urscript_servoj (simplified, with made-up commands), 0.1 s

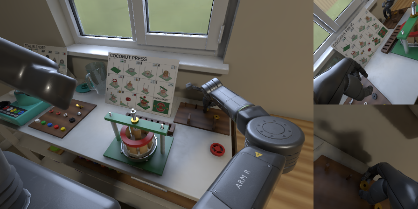R joints 111 32 -108 64 -107 53 -129, 745 -253 766, 0 0 -100, 99 -16 -1, 22, tips 16 28 125, 24 65 126, 6 64 125, -10 40 62, -21 39 57. L joints 149 88 -99 124 102 -81 15, 410 330 955, 0 0 -100, -91 42 0, 14, tips 15 -26 124, 15 -67 126, 7 -43 74, -10 -40 66, -22 -39 59. Torso joints 126. Base. Camera 113 -221 1288, 71 29 -64, 35 -94 -4
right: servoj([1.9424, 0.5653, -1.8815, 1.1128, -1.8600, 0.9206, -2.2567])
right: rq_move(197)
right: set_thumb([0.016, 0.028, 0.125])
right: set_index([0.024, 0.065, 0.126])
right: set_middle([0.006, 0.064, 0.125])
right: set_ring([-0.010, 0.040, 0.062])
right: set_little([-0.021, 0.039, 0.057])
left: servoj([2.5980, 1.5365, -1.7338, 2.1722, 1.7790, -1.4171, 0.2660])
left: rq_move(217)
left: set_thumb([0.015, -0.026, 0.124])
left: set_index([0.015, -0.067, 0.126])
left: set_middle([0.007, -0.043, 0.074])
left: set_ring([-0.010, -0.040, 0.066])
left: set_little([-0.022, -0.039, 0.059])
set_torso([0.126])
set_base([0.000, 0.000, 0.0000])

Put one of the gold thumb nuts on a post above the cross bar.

right: rq_move(235)
right: set_thumb([0.017, 0.045, 0.120])
right: set_index([0.022, 0.055, 0.123])
right: set_middle([0.006, 0.056, 0.122])
right: set_ring([-0.010, 0.040, 0.059])
right: set_little([-0.020, 0.040, 0.055])
left: set_thumb([0.016, -0.026, 0.124])
left: set_middle([0.007, -0.044, 0.073])
left: set_little([-0.021, -0.038, 0.058])
